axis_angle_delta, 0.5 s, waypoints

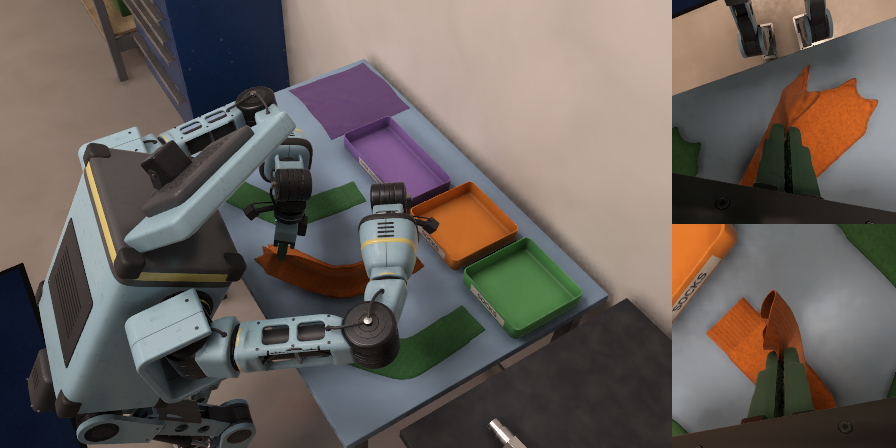R 571 -134 931, 15 0 -99, -43 -90 -7, 4. L 332 -12 929, -23 -3 -97, 42 90 -12, 3. Base. Camera 85 -971 2167, 24 60 -76, 91 -41 -3

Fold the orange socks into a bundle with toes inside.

right position: 2.8 5.7 -6.5; rotation: 0.98 0.20 0.00 0.5; gripper: 0.6
left position: 2.7 5.9 -6.3; rotation: 0.09 -1.00 -0.02 1.6; gripper: 0.5
base: 0.0 0.0 0.0
